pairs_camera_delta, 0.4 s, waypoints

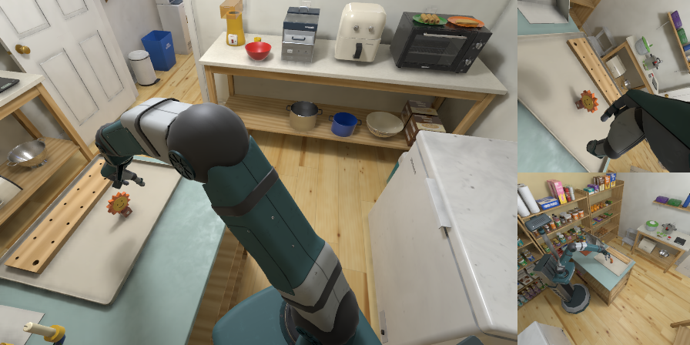R -389 31 741, 22 47 86, -96 -3 26, 26, tips 15 18 125, 16 76 125, 6 43 74. Base. Head -23 49. Camera 776, 0 -66 -75

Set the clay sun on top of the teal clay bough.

position x=-104 y=+38 z=+59 rotation rx=-7.7 ry=+1.8 rz=+22.9 grip=-1 thumb thumb_x=+0 thumb_y=+2 thumb_z=+0 middle middle_x=+0 middle_y=+0 middle_z=+0 | base forward=+0 left=+0 turn_left=+0.0
